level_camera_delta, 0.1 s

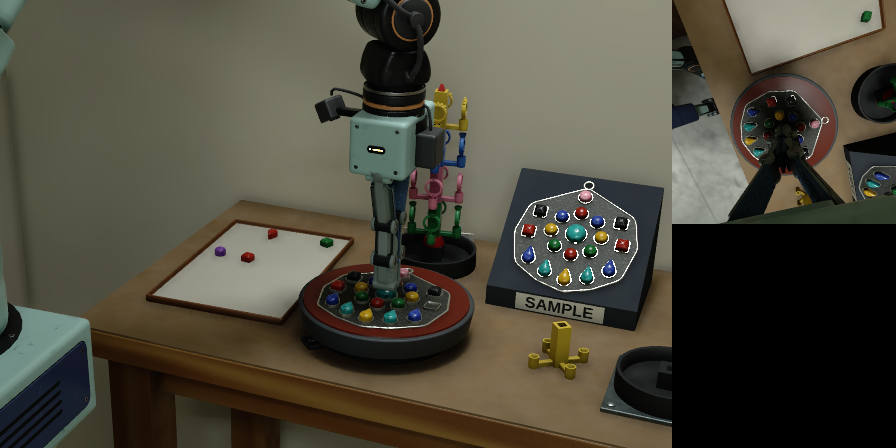R 63 503 1094, 0 100 0, 38 0 92, 0. Base. Camera 575, 1 38 93, 100 -2 0

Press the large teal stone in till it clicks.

R500502500499500500500 B500500500
